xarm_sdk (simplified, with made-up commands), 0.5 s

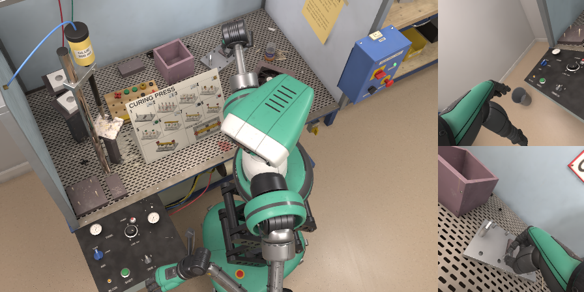R 6 -785 70, 3 -5 -100, 48 -87 5, 0, tips 15 39 124, 16 59 125, 6 44 64, -10 40 57, -21 41 52. L 410 314 254, 0 0 -100, -100 0 0, 96, tips 15 12 123, 21 -106 124, 4 -106 125, -13 -107 122, -28 -104 102. Base. Camera 366 724 1758, -12 -50 -86, -99 17 4
right.set_servo_cartesian([5.7, -784.9, 70.1, 176.9, 0.1, 29.0])
right.set_gripper_position(0)
right.move_thumb(15.0, 38.8, 123.7)
right.move_index(16.1, 58.6, 124.8)
right.move_middle(6.4, 44.2, 64.5)
right.move_ring(-9.7, 40.4, 57.3)
right.move_little(-21.5, 40.7, 52.1)
left.set_servo_cartesian([409.8, 314.4, 254.3, 180.0, 0.0, -90.0])
left.set_gripper_position(850)
left.move_thumb(15.0, 12.0, 123.1)
left.move_index(21.1, -105.7, 124.2)
left.move_middle(4.0, -106.2, 125.3)
left.move_ring(-12.6, -106.9, 121.5)
left.move_little(-28.2, -104.4, 102.2)
base.move(0.0, 0.0, 0.0)

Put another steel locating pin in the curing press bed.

right.set_servo_cartesian([4.0, -780.6, 62.5, 177.0, 0.0, 29.0])
right.set_gripper_position(1)
right.move_thumb(16.1, 49.5, 119.8)
right.move_index(17.8, 47.9, 121.1)
right.move_middle(6.5, 45.2, 63.1)
right.move_ring(-10.2, 43.3, 55.3)
right.move_little(-21.3, 41.4, 51.2)
left.set_servo_cartesian([409.8, 314.2, 254.4, 180.0, 0.0, -90.0])
